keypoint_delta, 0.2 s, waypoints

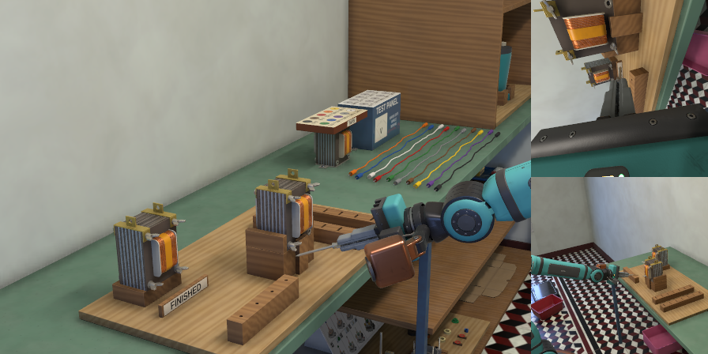R 129 529 1226, -87 36 33, 37 93 -5, 2. Base. Camera 653, -1 31 95, 100 3 0

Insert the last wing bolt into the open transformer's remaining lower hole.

R541564539501435524491428533 B500500500
